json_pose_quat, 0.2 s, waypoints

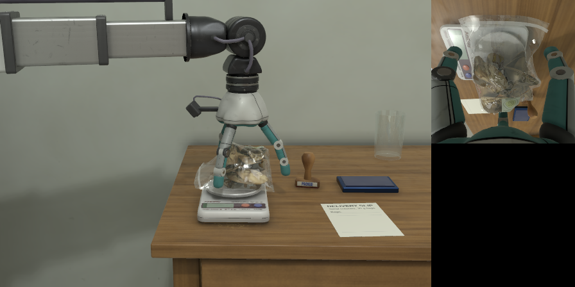R 403 579 815, -1 0 -100, -27 96 0, 142, tips 0 -82 146, 71 41 147, -71 41 146. Camera 1088 -107 1117, -72 65 -25, 67 74 -1
{"arm": {"position": [0.403, 0.579, 0.815], "rotation": [0.004, 0.134, -0.991, 0.001], "gripper": 0.142, "thumb": [0.000, -0.082, 0.146], "index": [0.071, 0.041, 0.147], "middle": [-0.071, 0.041, 0.146]}}

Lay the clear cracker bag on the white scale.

{"arm": {"position": [0.403, 0.578, 0.851], "rotation": [0.000, 0.132, -0.991, 0.002], "thumb": [0.000, -0.082, 0.147], "index": [0.072, 0.041, 0.146], "middle": [-0.071, 0.041, 0.147]}}
